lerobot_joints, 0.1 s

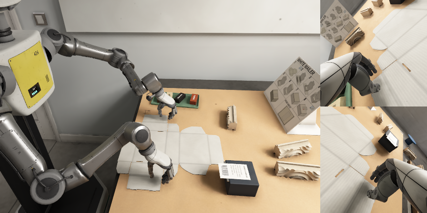R joints 32 26 -35 98 19 -91 41, 658 -202 38, -17 -10 -98, 98 0 -18, 32, tips 15 27 134, 24 75 136, 6 75 135, -11 75 131. L joints 47 46 -63 103 35 -77 64, 658 215 38, -17 11 -98, -99 0 17, 33, tips 15 -26 134, 25 -75 135, 6 -75 135, -11 -75 131. Torso joints 727. Base. Camera 737 -812 805, -9 82 -56, 100 9 -2
{"right_j1.pos": 32.3, "right_j2.pos": 26.3, "right_j3.pos": -34.8, "right_j4.pos": 98.3, "right_j5.pos": 18.7, "right_j6.pos": -90.6, "right_j7.pos": 40.9, "right_grip.pos": 31, "right_thumb_x.pos": 14.6, "right_thumb_y.pos": 26.8, "right_thumb_z.pos": 134.3, "right_index_x.pos": 24.5, "right_index_y.pos": 74.8, "right_index_z.pos": 135.8, "right_middle_x.pos": 6.3, "right_middle_y.pos": 74.9, "right_middle_z.pos": 135.4, "right_ring_x.pos": -11.2, "right_ring_y.pos": 75.4, "right_ring_z.pos": 131.3, "left_j1.pos": 46.6, "left_j2.pos": 46.2, "left_j3.pos": -62.8, "left_j4.pos": 102.5, "left_j5.pos": 35.1, "left_j6.pos": -76.6, "left_j7.pos": 63.6, "left_grip.pos": 32, "left_thumb_x.pos": 14.5, "left_thumb_y.pos": -26.2, "left_thumb_z.pos": 134.2, "left_index_x.pos": 24.5, "left_index_y.pos": -74.9, "left_index_z.pos": 135.1, "left_middle_x.pos": 6.3, "left_middle_y.pos": -75.3, "left_middle_z.pos": 135.0, "left_ring_x.pos": -11.2, "left_ring_y.pos": -75.5, "left_ring_z.pos": 131.3, "t1.pos": 727.0, "forward.pos": 0.0, "left.pos": 0.0, "turn_left.pos": 0.0}

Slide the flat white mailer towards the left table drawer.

{"right_j1.pos": 32.1, "right_j2.pos": 26.2, "right_j3.pos": -34.9, "right_j4.pos": 97.9, "right_j5.pos": 18.5, "right_j6.pos": -90.1, "right_j7.pos": 40.9, "right_grip.pos": 31, "right_thumb_x.pos": 14.3, "right_thumb_y.pos": 26.5, "right_thumb_z.pos": 134.3, "right_index_x.pos": 24.4, "right_index_y.pos": 75.1, "right_index_z.pos": 135.8, "right_middle_x.pos": 6.3, "right_middle_y.pos": 74.4, "right_middle_z.pos": 135.2, "right_ring_x.pos": -11.2, "right_ring_y.pos": 75.9, "right_ring_z.pos": 131.3, "left_j1.pos": 46.4, "left_j2.pos": 46.0, "left_j3.pos": -63.0, "left_j4.pos": 102.1, "left_j5.pos": 34.8, "left_j6.pos": -76.2, "left_j7.pos": 63.5, "left_grip.pos": 32, "left_thumb_x.pos": 14.9, "left_thumb_y.pos": -25.9, "left_thumb_z.pos": 134.0, "left_index_x.pos": 24.6, "left_index_y.pos": -75.3, "left_index_z.pos": 135.2, "left_middle_x.pos": 6.8, "left_middle_y.pos": -75.2, "left_middle_z.pos": 135.1, "left_ring_x.pos": -11.2, "left_ring_y.pos": -75.7, "left_ring_z.pos": 131.3, "t1.pos": 726.9, "forward.pos": 0.0, "left.pos": 0.0, "turn_left.pos": 0.0}
